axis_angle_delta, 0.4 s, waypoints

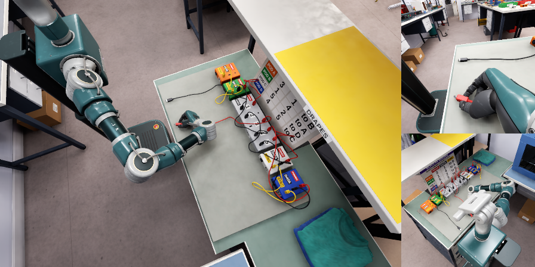R 331 -245 845, -63 22 -75, 32 95 0, 2, tips 17 33 125, 16 55 125, 7 44 68, -10 40 61, -21 40 55. Base. Camera 325 -691 1723, 9 37 -92, 94 -35 -5

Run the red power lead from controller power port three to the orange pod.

position: 0.0 0.2 0.5; rotation: 0.81 -0.09 -0.57 0.1; gripper: 0.0; thumb: -0.1 1.9 -0.6; index: 0.2 -1.4 -0.6; middle: 0.0 0.0 -0.5; ring: 0.0 0.1 -0.3; little: 0.0 0.1 -0.3
base: 0.0 0.0 0.0
